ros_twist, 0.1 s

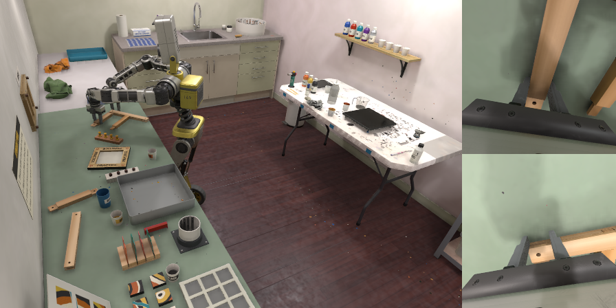R 531 -87 16, 0 0 -100, -99 12 0, 40. L 561 101 16, 1 0 -100, -99 12 -1, 35. Base. Camera -621 1812 1097, 12 -82 -56, -98 -19 6

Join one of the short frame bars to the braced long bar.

right_twist: {linear: {x: 0.000, y: 0.000, z: 0.000}, angular: {x: 0.00, y: 0.00, z: 0.00}}
right_gripper: {position: 0.040}
left_twist: {linear: {x: 0.000, y: -0.029, z: 0.000}, angular: {x: 0.00, y: 0.00, z: 0.00}}
left_gripper: {position: 0.000}
cmd_vel: {linear: {x: 0.000, y: 0.000}, angular: {z: 0.00}}
